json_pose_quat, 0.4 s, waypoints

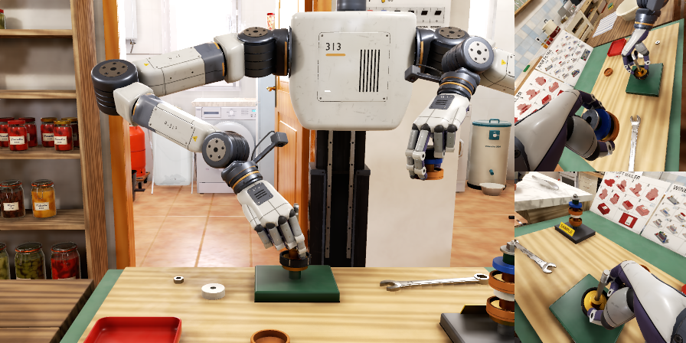R 442 -135 92, -17 39 -91, 91 41 0, 24, tips 15 20 124, 15 73 126, 6 44 73, -10 40 66, -22 39 60. L 408 106 235, 0 0 -100, -76 66 0, 51, tips 15 -13 125, 24 -79 126, 6 -79 126, -10 -43 56, -22 -42 51. Base. Camera 1378 -158 423, -98 -5 -20, -5 100 0
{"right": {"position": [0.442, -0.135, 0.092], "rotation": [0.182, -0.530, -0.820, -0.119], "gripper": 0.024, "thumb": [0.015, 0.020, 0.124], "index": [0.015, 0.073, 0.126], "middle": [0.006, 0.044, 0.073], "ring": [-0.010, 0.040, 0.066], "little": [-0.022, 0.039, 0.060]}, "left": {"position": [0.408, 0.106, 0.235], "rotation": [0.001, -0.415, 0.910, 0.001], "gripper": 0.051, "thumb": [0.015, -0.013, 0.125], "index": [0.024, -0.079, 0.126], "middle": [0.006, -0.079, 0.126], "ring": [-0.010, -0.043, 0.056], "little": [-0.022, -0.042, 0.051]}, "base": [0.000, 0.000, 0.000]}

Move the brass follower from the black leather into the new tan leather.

{"right": {"position": [0.441, -0.135, 0.092], "rotation": [0.182, -0.530, -0.820, -0.118], "gripper": 0.016, "thumb": [0.014, 0.022, 0.124], "index": [0.015, 0.072, 0.125], "middle": [0.006, 0.044, 0.074], "little": [-0.021, 0.039, 0.059]}, "left": {"position": [0.408, 0.106, 0.236], "gripper": 0.036, "thumb": [0.017, -0.032, 0.122], "index": [0.023, -0.069, 0.125], "middle": [0.006, -0.070, 0.124]}}
